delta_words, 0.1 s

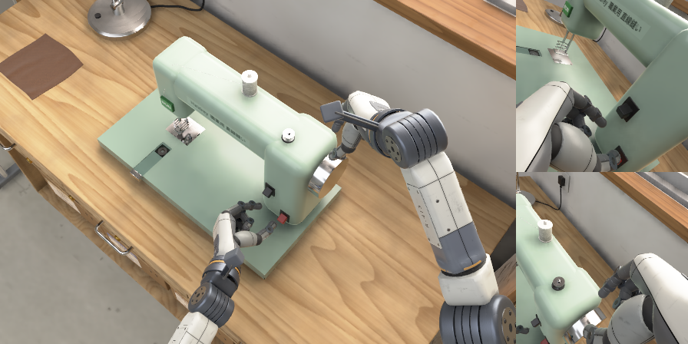R 126 748 487, -34 94 5, 14 0 99, 22, tips 15 21 124, 15 73 125, 6 43 74, -10 40 66, -22 39 59. L 12 986 465, 74 39 54, 59 1 -81, 18, tips 15 -24 124, 15 -70 126, 6 -43 75, -10 -40 66, -21 -39 59. Camera 1101, 0 87 50, 100 0 0

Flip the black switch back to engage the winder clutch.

R right 5 up 5 near 6 tipaway 0t500500500i500500500m500500500r500500500l500500500 L right 0 tipaway 0t500500500i499500499m501500499r500500500l500500500
